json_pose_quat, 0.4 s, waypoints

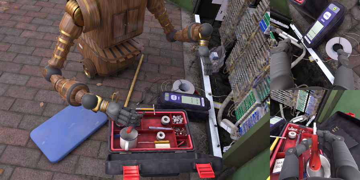R 628 -274 313, 78 60 -15, 60 -65 46, 11, tips 0 -16 144, 23 12 146, 0 13 147, -23 11 146. L 565 244 278, 44 -40 -81, -87 4 -49, 126, tips 0 76 145, 23 -74 147, 0 -74 147, -23 -74 147. Camera 965 -632 1097, -47 44 -77, 62 78 8
{"right": {"position": [0.628, -0.274, 0.313], "rotation": [0.055, -0.638, -0.413, -0.648], "gripper": 0.011, "thumb": [0.000, -0.016, 0.144], "index": [0.023, 0.012, 0.146], "middle": [0.000, 0.013, 0.147], "ring": [-0.023, 0.011, 0.146]}, "left": {"position": [0.565, 0.244, 0.278], "rotation": [0.039, -0.619, 0.722, -0.307], "gripper": 0.126, "thumb": [0.000, 0.076, 0.145], "index": [0.023, -0.074, 0.147], "middle": [0.000, -0.074, 0.147], "ring": [-0.023, -0.074, 0.147]}}

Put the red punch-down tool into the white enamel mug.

{"right": {"position": [0.632, -0.292, 0.278], "rotation": [0.033, -0.643, -0.400, -0.652], "gripper": 0.000, "thumb": [0.000, 0.011, 0.130], "index": [0.023, -0.002, 0.141], "middle": [0.000, -0.004, 0.140], "ring": [-0.023, -0.003, 0.140]}, "left": {"position": [0.566, 0.244, 0.279]}}
